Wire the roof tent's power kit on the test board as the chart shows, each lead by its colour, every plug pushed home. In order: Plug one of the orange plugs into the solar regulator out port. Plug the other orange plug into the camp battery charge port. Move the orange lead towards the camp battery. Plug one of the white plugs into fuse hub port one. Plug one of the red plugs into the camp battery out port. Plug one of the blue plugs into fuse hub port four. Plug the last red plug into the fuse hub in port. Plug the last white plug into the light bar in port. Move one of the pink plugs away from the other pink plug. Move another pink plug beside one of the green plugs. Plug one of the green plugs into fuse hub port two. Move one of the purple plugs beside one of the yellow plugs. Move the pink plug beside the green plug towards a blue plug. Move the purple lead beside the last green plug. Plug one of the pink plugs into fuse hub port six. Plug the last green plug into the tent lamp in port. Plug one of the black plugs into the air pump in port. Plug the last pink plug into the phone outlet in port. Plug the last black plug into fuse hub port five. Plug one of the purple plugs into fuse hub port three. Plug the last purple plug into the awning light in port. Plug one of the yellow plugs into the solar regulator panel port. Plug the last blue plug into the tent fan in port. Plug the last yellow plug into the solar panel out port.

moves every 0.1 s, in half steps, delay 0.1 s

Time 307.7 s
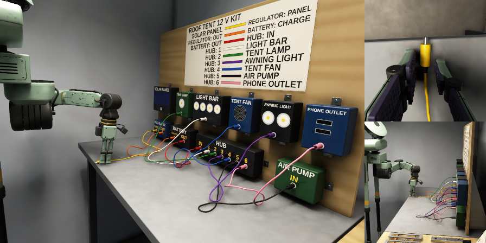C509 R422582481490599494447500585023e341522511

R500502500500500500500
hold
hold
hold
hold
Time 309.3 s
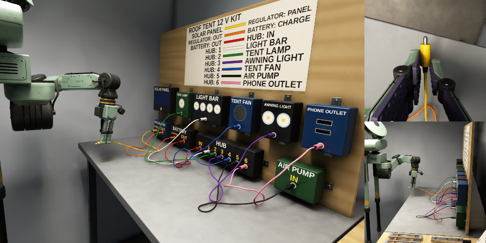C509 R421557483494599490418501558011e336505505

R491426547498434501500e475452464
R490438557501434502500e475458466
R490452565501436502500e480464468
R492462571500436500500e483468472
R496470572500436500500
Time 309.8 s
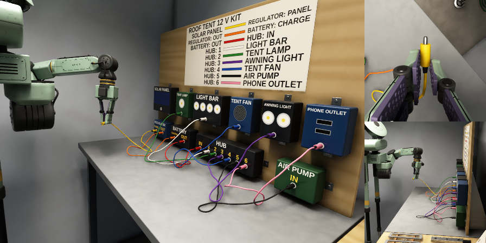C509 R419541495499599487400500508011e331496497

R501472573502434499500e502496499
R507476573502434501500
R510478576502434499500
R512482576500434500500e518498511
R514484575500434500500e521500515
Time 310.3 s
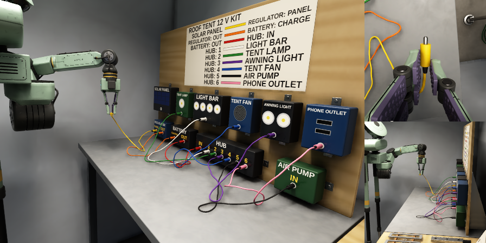C509 R420534516507599489415500447011e332493497

R518486576500434500500e527506521
R522486575502436501500e530504522
R524490574502436501500e533496519
R525490576502434501500e535498521
R529494577502434499500e541506525
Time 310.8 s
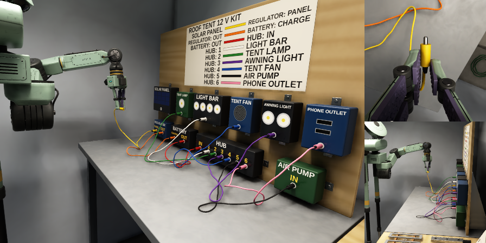C509 R425530533511599493453499412011e339493501

R533498576502436499500e545500524
R540502578502436499500e554488519
R546504578502436499500e560484518
R554510576502436499500e569504528
R560516574502438501500e577520533
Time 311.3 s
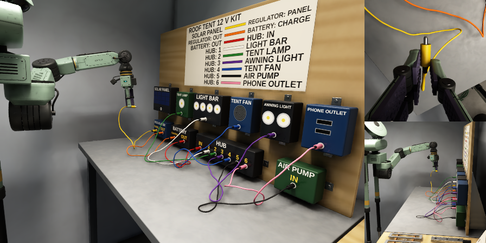C509 R435530555512599501516499401011e355492508

R570522573502442501500e591518531
R576520573502446499500e601510524
R578516565502462499500e603510517
R568512553502482499500e595512511
R553508538
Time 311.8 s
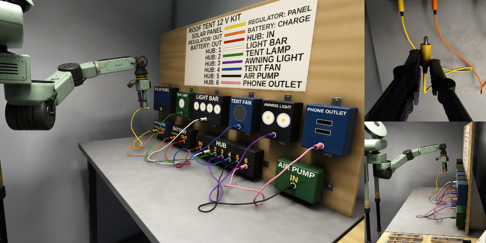C509 R452534573510599505556499417011e381496514

R534504523
R515502510504500501500
hold
R502500499
hold
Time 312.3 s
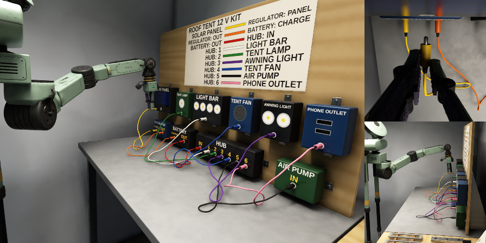C509 R458535577510599507558500418011e387497515

hold
hold
hold
R502500499
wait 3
R506500507
R514500512
R519500513
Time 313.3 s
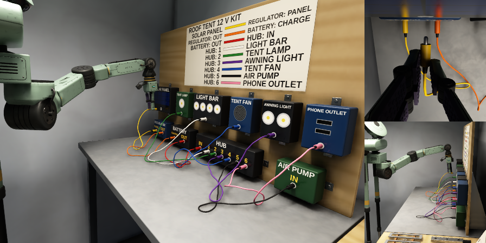C509 R459535578510599507557500418011e388497515

R516500512500500500500
R513500509
R513500509
R513500509502500499500
R512500507501500498500
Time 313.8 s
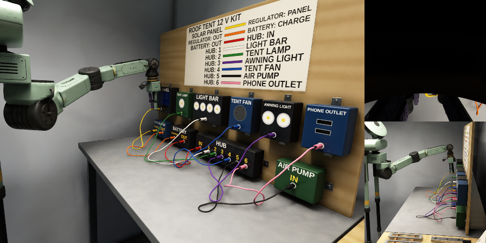C509 R463535580510599507557500418011e396498514

R514502506503500495500
R515500508505500494500
R515500508505500494500
R515500508
R512500505503500495500
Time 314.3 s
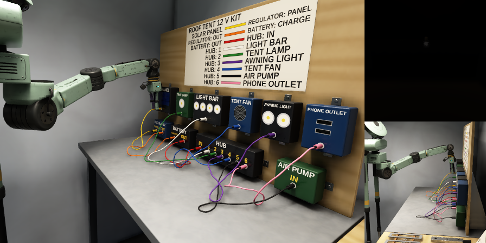C509 R465535582512599509558500418011e397499514

hold
hold
R504500501
R499500498500500500512
R498500499498500501500
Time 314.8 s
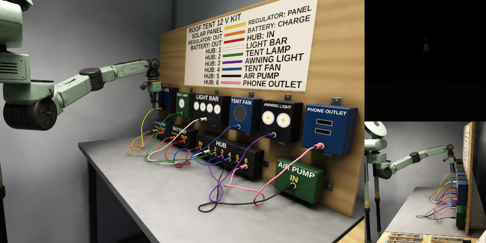C509 R465535582513599509558500418011e396499514

hold
hold
R500500500
hold
R499498498
R493488496
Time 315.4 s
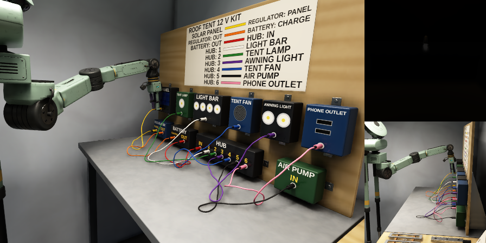C509 R465535582513599508558499418023e396499514

R482476489502500499500
R458466471e428472496
R432466454501500498530e392466495
R409472441e366470486
R403482433e362484478
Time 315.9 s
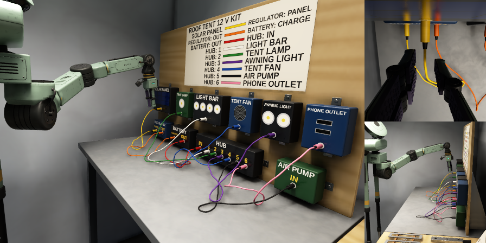C509 R455528575514599510558500418027e376493513

R400488430499500498500e365508480
R400490430499502496500e373516473
R400494432499502496500e380512463
R405496434499500498500
R418496441
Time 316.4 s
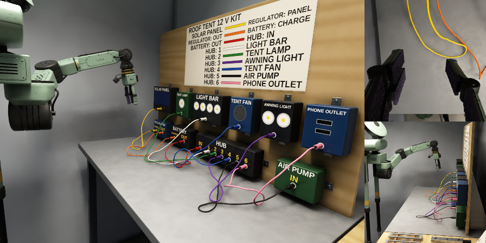C509 R429526557517598512557500418053e343494504

R434498455
R454500470498500501500e454504472
R474500483e473498481
R487498491
hold
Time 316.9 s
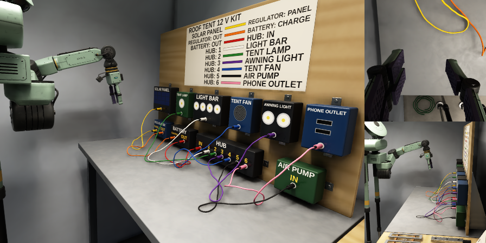C509 R417525548517598512558500418053e333495498

hold
hold
hold
hold
hold
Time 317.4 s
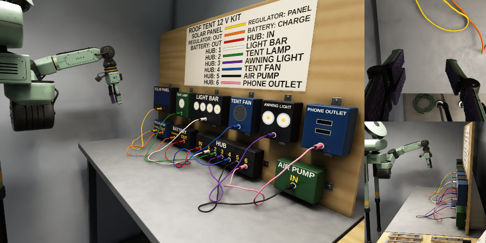C509 R416525548517598512558500418053e332495498

hold
hold
hold
hold
hold
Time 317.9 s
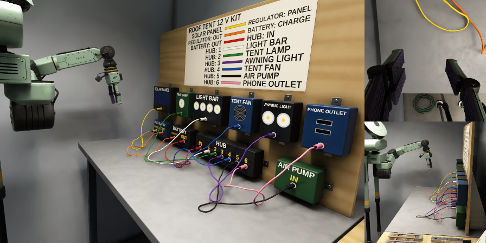C509 R416525548517598512558500418053e332495498

done
